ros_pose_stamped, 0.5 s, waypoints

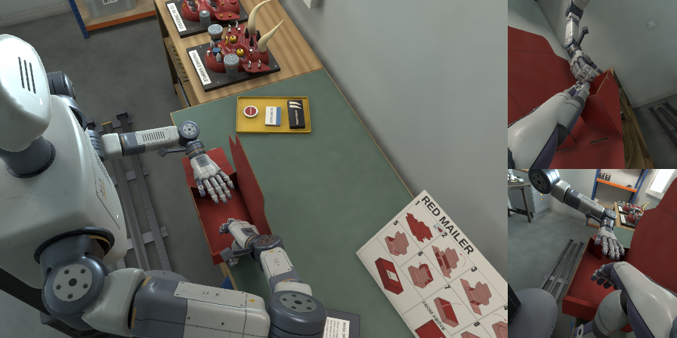R 349 -69 87, -38 9 -92, 14 99 4, 84, tips 15 -3 124, 21 96 125, 4 96 125, -13 96 122, -28 97 106. L 356 144 8, -6 -60 -80, -23 79 -57, 27, tips 50 -106 73, 27 -144 96, 4 -153 102, -17 -145 98, -41 -126 79. Camera 254 -497 1181, 20 50 -84, 93 -37 0
right_pose: {position: {x: 0.3493, y: -0.0689, z: 0.0874}, orientation: {x: -0.063, y: -0.978, z: -0.031, w: 0.197}}
right_gripper: {position: 0.0844}
right_thumb: {thumb_x: 0.0148, thumb_y: -0.0032, thumb_z: 0.1244}
right_index: {index_x: 0.0214, index_y: 0.0960, index_z: 0.1253}
right_middle: {middle_x: 0.0041, middle_y: 0.0964, middle_z: 0.1253}
right_ring: {ring_x: -0.0128, ring_y: 0.0961, ring_z: 0.1221}
right_little: {little_x: -0.0283, little_y: 0.0970, little_z: 0.1062}
left_pose: {position: {x: 0.3561, y: 0.1438, z: 0.0080}, orientation: {x: 0.098, y: -0.944, z: 0.308, w: 0.065}}
left_gripper: {position: 0.0273}
left_thumb: {thumb_x: 0.0504, thumb_y: -0.1062, thumb_z: 0.0731}
left_index: {index_x: 0.0268, index_y: -0.1438, index_z: 0.0964}
left_middle: {middle_x: 0.0042, middle_y: -0.1533, middle_z: 0.1017}
left_ring: {ring_x: -0.0173, ring_y: -0.1447, ring_z: 0.0978}
left_little: {little_x: -0.0407, little_y: -0.1256, little_z: 0.0789}

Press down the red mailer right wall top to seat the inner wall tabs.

right_pose: {position: {x: 0.3580, y: -0.0595, z: 0.1030}, orientation: {x: -0.123, y: -0.986, z: -0.024, w: 0.112}}
right_thumb: {thumb_x: 0.0150, thumb_y: -0.0027, thumb_z: 0.1240}
right_index: {index_x: 0.0214, index_y: 0.0958, index_z: 0.1254}
right_middle: {middle_x: 0.0045, middle_y: 0.0966, middle_z: 0.1255}
right_ring: {ring_x: -0.0127, ring_y: 0.0963, ring_z: 0.1221}
right_little: {little_x: -0.0281, little_y: 0.0969, little_z: 0.1066}
left_pose: {position: {x: 0.3553, y: 0.1436, z: 0.0053}, orientation: {x: 0.099, y: -0.944, z: 0.308, w: 0.067}}
left_gripper: {position: 0.0302}
left_thumb: {thumb_x: 0.0524, thumb_y: -0.1037, thumb_z: 0.0754}
left_index: {index_x: 0.0269, index_y: -0.1438, index_z: 0.0964}
left_middle: {middle_x: 0.0042, middle_y: -0.1533, middle_z: 0.1018}
left_ring: {ring_x: -0.0174, ring_y: -0.1448, ring_z: 0.0977}
left_little: {little_x: -0.0406, little_y: -0.1239, little_z: 0.0816}
